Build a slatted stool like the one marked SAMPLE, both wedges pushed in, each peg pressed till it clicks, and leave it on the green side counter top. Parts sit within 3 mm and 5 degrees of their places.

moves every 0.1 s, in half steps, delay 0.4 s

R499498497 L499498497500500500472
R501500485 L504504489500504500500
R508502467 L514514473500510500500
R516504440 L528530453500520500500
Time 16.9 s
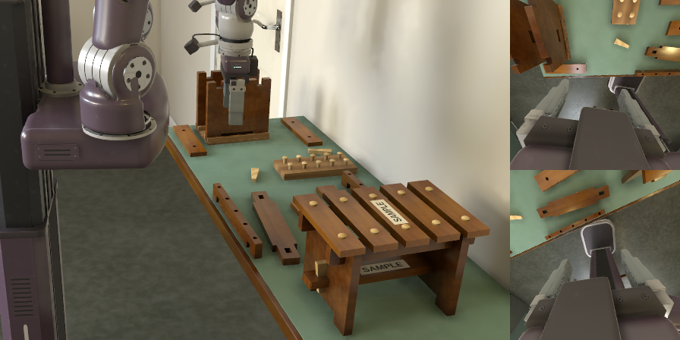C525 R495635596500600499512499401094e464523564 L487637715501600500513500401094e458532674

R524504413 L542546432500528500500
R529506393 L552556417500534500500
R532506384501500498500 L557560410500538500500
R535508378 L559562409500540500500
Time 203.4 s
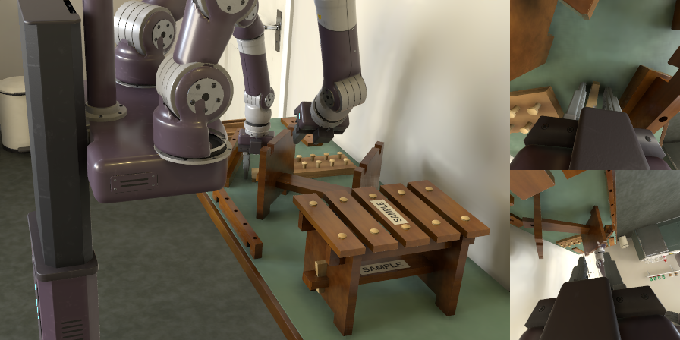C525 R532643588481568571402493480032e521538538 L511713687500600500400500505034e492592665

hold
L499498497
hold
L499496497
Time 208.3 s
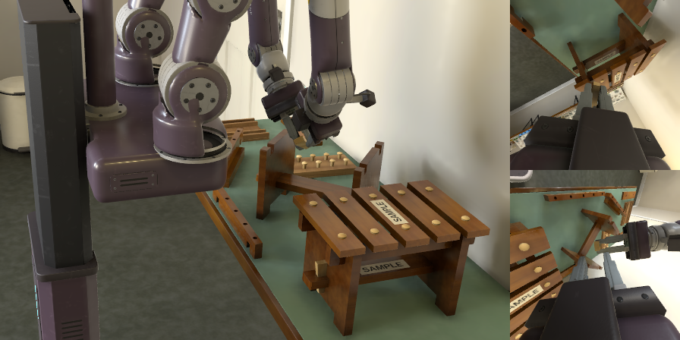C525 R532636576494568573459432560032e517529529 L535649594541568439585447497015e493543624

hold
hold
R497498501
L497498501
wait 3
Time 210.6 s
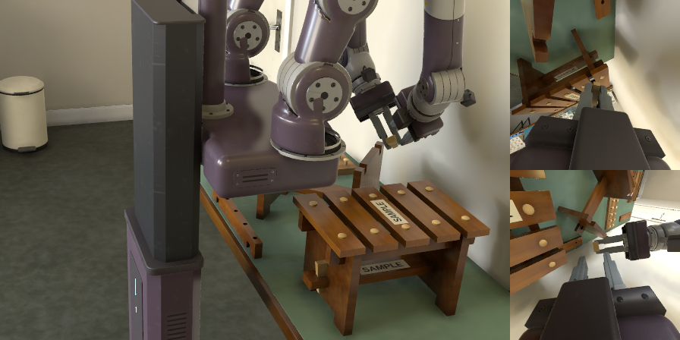C525 R582636584494568573459432560032e564529537 L585649601541568439585447498015e541543632

hold
hold
hold
hold
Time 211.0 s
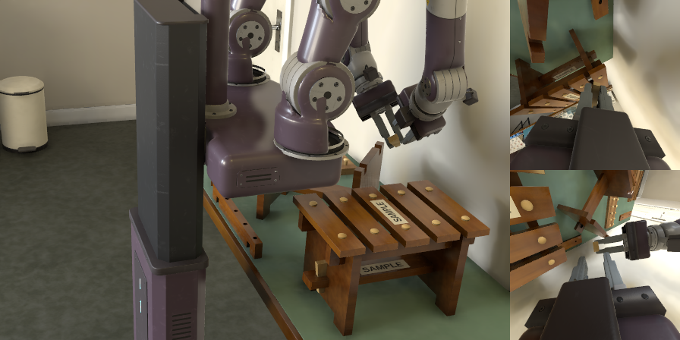C525 R582635584494568573459432560032e567529537 L584648601541568439585447498015e544543632

hold
R493508512
R493518525498500499500
R491524531
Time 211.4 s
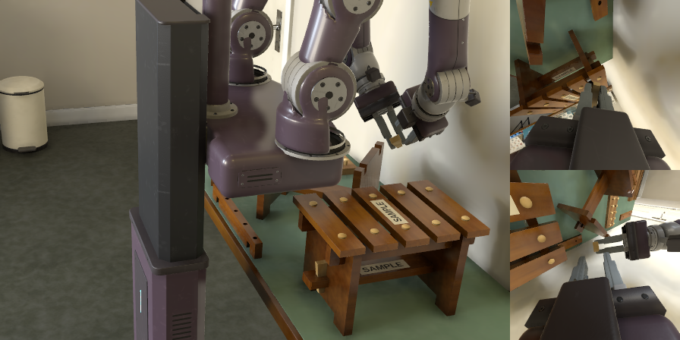C525 R583636584494568573459432561032e567529537 L586649602541568439585447498015e544543632

R490524528498502499500
R493520525
R492518521
R496516518
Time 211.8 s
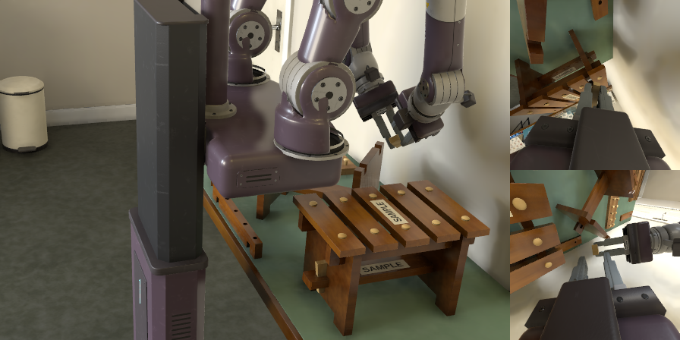C525 R582638588494569572459432561032e568531540 L585649602541568439585447498015e544543632

R496514516500500500500
R497508509
hold
hold
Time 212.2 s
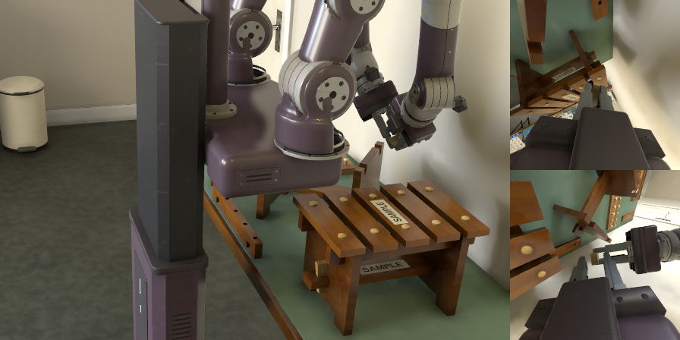C525 R581643593495569572459433562032e570535545 L585649602541568439585447498015e544543632

hold
R498498499500500500468
hold
hold
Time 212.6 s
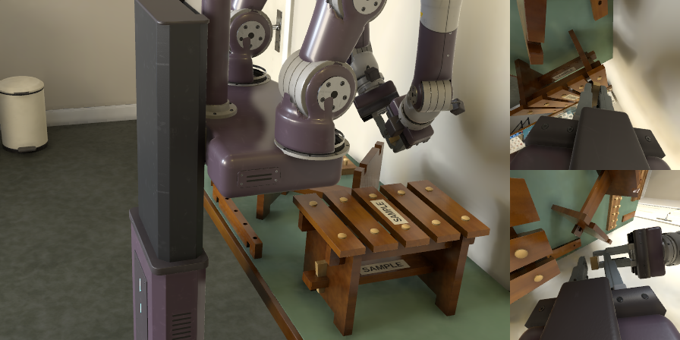C525 R581645595494569572459433562032e571537548 L585649602541568439585447498015e544543632

hold
hold
hold
R498498499500500500511
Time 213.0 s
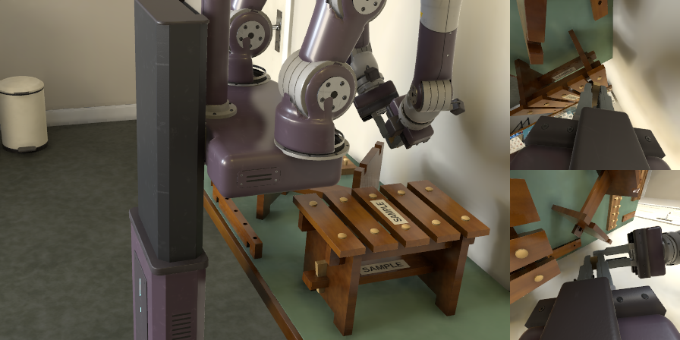C525 R581645595494569572459433562011e571537548 L585649602541568439585447498015e544543632

hold
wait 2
R499496497
R502492494
R505490493
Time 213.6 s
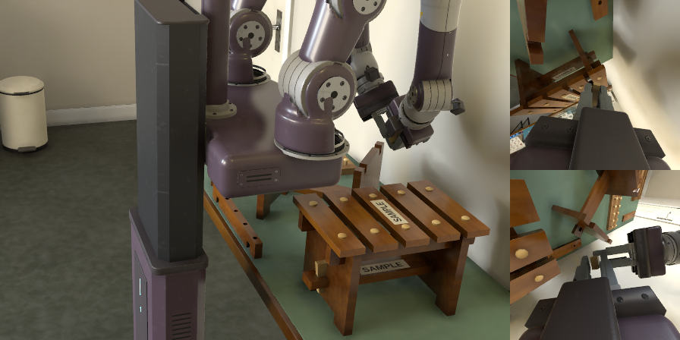C525 R581645595494570572460433562022e571536548 L585649602541568439585447498015e544543632

hold
hold
hold
R498500499501500498478
hold
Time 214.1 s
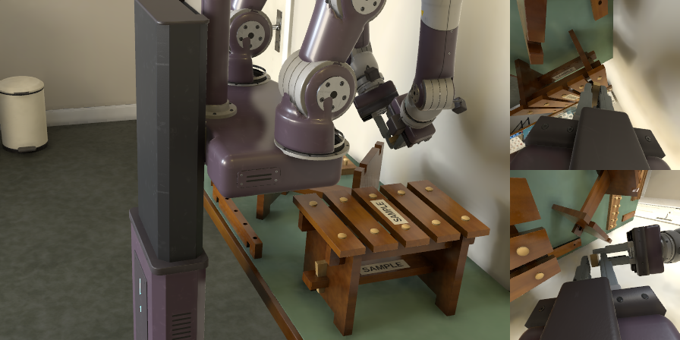C525 R581643594494569572460433562022e571536547 L585649602541568439585447498015e544543632

hold
hold
R496498499500498500500
hold
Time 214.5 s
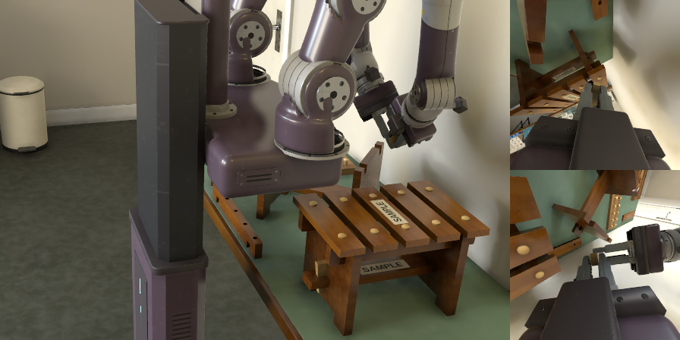C525 R582643594495569572459433562011e571536547 L585649602541568439585447498015e544543632

hold
L498500499500500500517
hold
R498498499
L498498499
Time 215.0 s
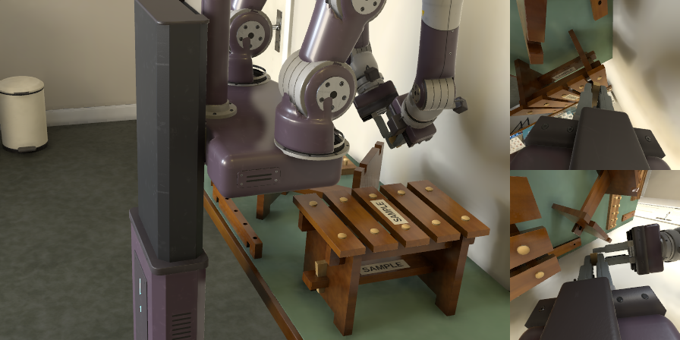C525 R582643594495569572459433562011e571536546 L585649602541568439585447498015e544543632

L497496501
L490486509
L483474522
L475464533
L469460544503502503500
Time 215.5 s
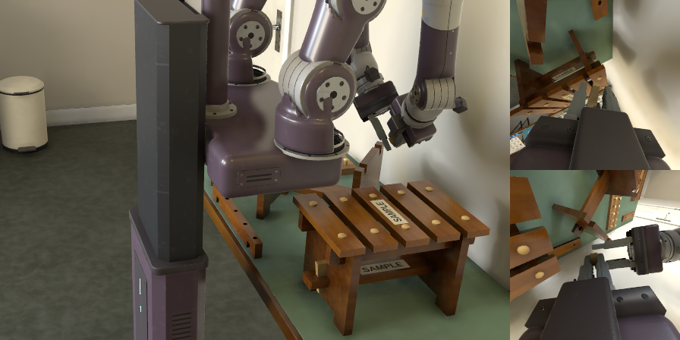C525 R581643594494569572459433562011e571536546 L585649602541568439585447498032e544543632

L459472557519502513500
L452486572534500523500
R500500500500494494500 L446492582544500531500
R499502502499484485500 L441494589549502533500
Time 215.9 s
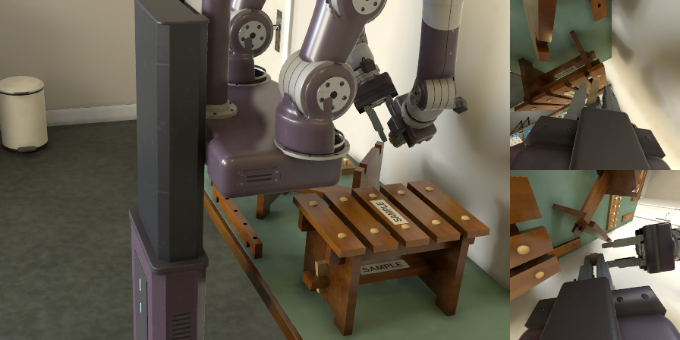C525 R581643594494569572459433561011e571536546 L582644606541568439585447498032e540539634

R499506504501472475500 L442496594551502534500
R498508506502464467500 L444494592549500533500
R499508508502458460500 L454492579543500529500
R499508508501454458500 L462494563537500522500
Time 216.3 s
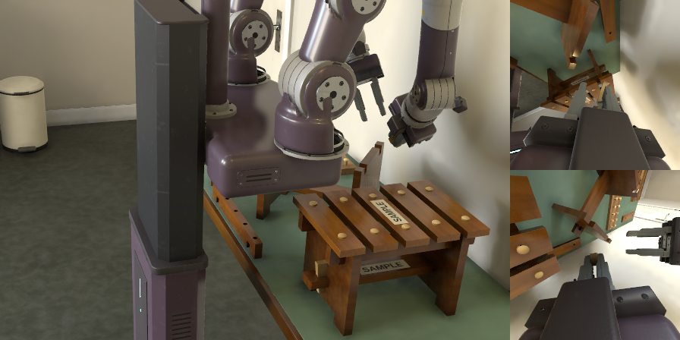C525 R581644594494569572457433561011e571536547 L572640621530584455591461489032e530528634

R497508507501452458500 L470496546528500517500
R500508506501450458500 L478496530519502511500
R500510506503450458500 L488496515510502508500
R497510507503450458500 L494498504505500504500
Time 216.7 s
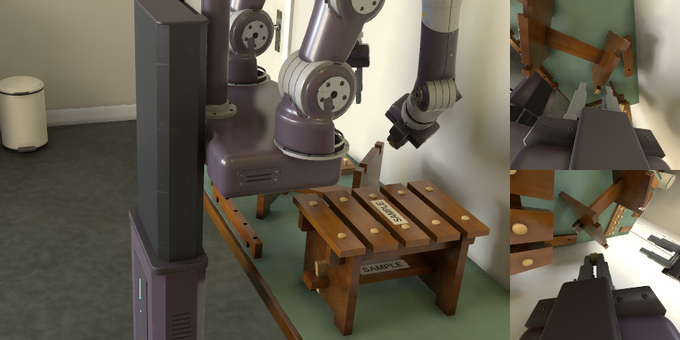C525 R582645596492570571429447546011e571537548 L561639640509599485597488480032e525522632

R497510507503452458500
R500510506505452459500 L498498499
R499508508505450459500
R499508508504450461500
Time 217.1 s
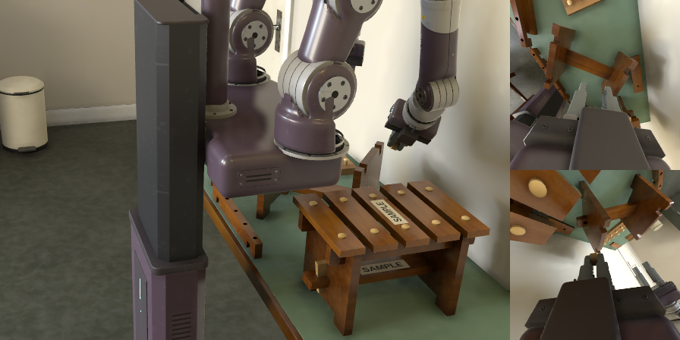C525 R582648597489573568405473513011e570539550 L557638647500600499598500478032e525521631

R498510506506450462500
R498510506506448462500
R499508508506448462500
R499508508506450462500
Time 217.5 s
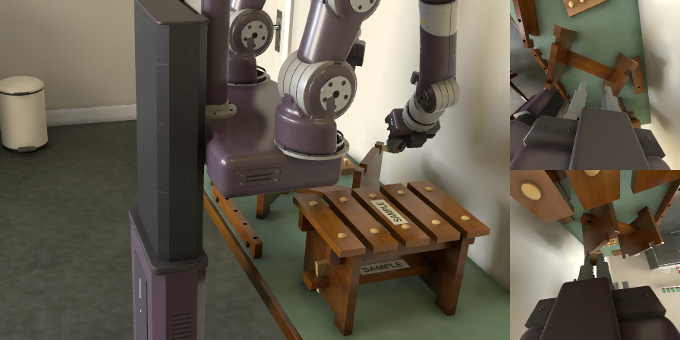C525 R582650599487575565403504477011e570541551 L557638647499600500598501479032e525521631

R499510508508450462500
R498510506507448464500
R498508506507448464500
R499508508507448464500
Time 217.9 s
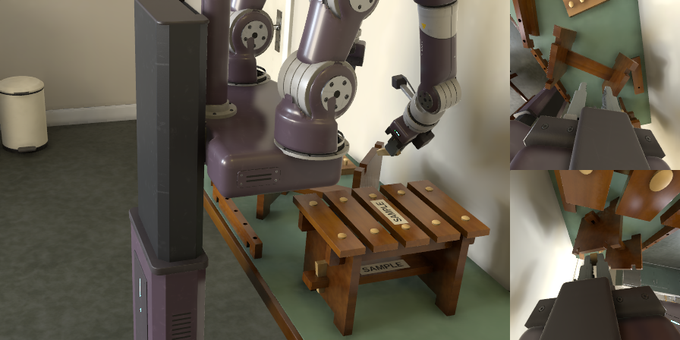C525 R582653601484576563424531443011e569544553 L557638647499600500598501479032e525521631

R499508508509448465500
R499508508509448465500
R500510506509446465500
R498510506511446466500
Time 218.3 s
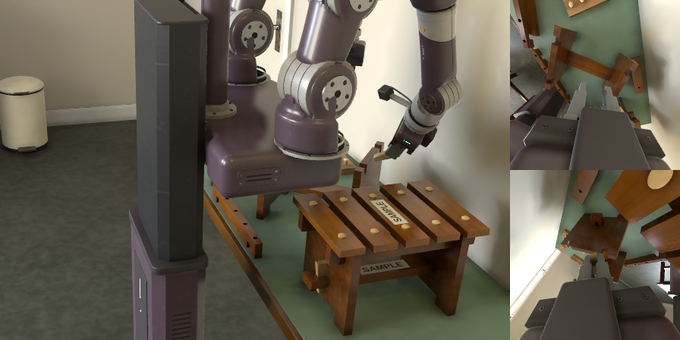C525 R582655603482578560462551423011e569546554 L557638647499600500598501479032e525521631

R497508507511446466500
R499508508511448466500
R500508506512448468500
R498510506512446468500
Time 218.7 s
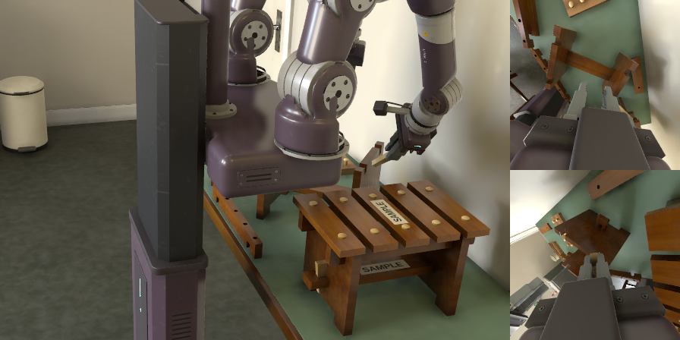C525 R583658605479580557510560420011e569549555 L557638647499600500598501479032e525521631

R499510508512446468500
R499510508512446468500
R500508506514446469500
R498508506514446469500e501512509
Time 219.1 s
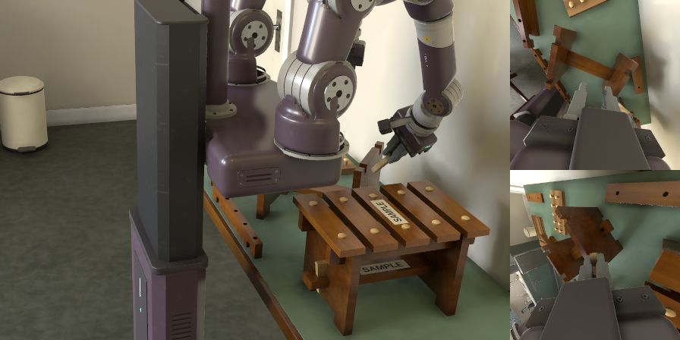C525 R583660607476580555554558438011e569553556 L556638647499600500598501479032e525521631

R499508508514446469500e505510510
R499510508514444469500
R499510508515444471500
R500508506515446471500
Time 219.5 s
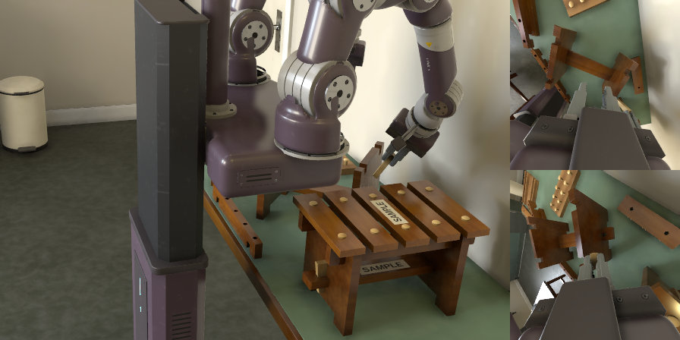C525 R583662609473581552585545472011e569556558 L557638647499600500598501479032e525521631

R498508506517446472500
R498508506517444472500
R500510506517444472500
R501510509517446472500
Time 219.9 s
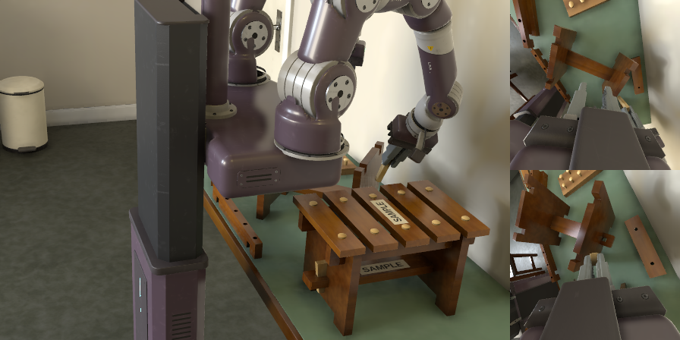C525 R583665611471582548596525515011e569559560 L557638647499600500598501479032e525521631

R499508508518446475500
R498508506517446477500
R500506506517454478500
R500506504513462481500
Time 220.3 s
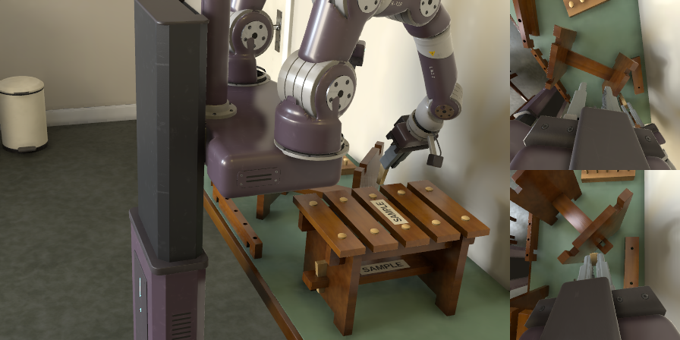C525 R583667613468583546583502555011e569563561 L556638647499600500598501479032e525521631

R499504502509472486500
R497502501505482491500
R498498499503490497500
R498498499
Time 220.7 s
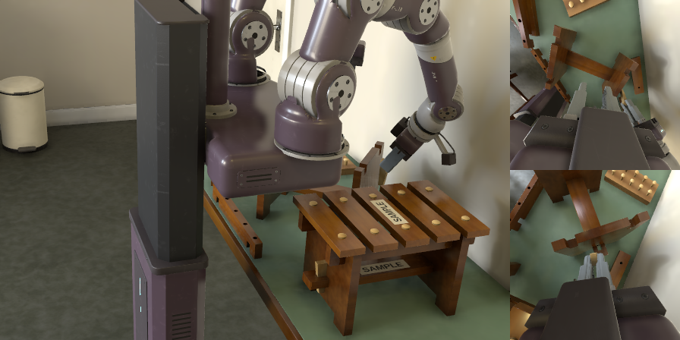C525 R583669615466583543555481582011e569567562 L557638647499600500598501479032e525521631

hold
hold
hold
hold
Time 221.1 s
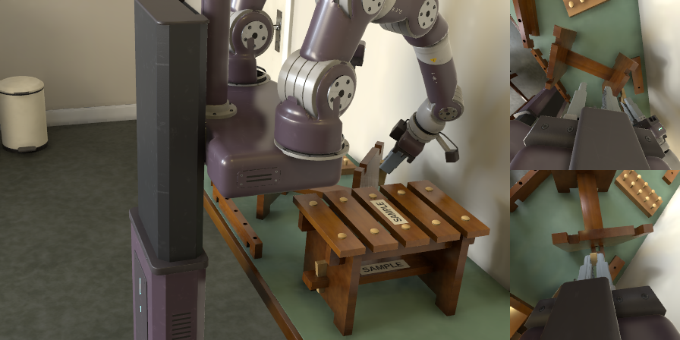C525 R583670615465584541540473588011e569568563 L556638647499600500598501479032e525521631

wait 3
R498508506
R496518511
R495526519500502500500
R494530521498502499500
R496524518
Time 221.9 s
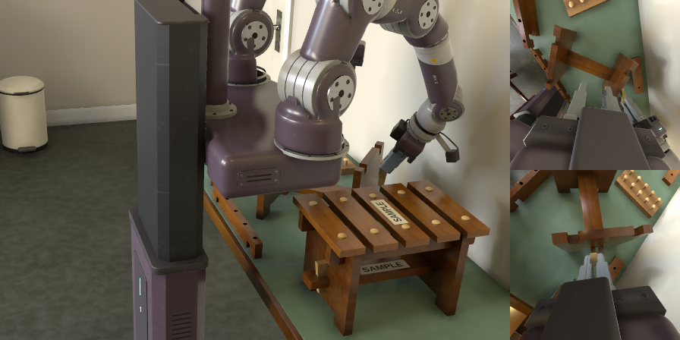C525 R583670615464584542540473588011e570568563 L556638647499600500598501479032e525521631

R498516512
R496508505
hold
hold
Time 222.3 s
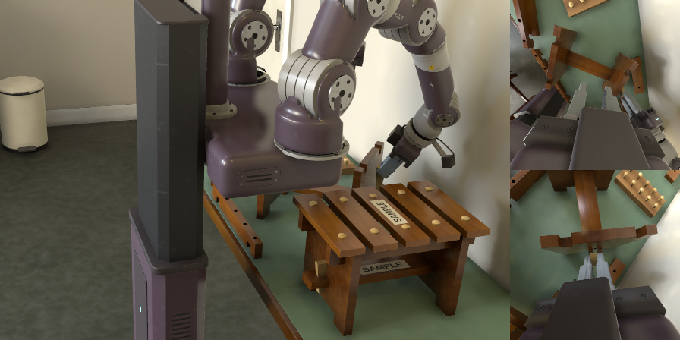C525 R583676619464584541540474588011e570573566 L557638647499600500598501479032e525521631

hold
hold
hold
R501498498
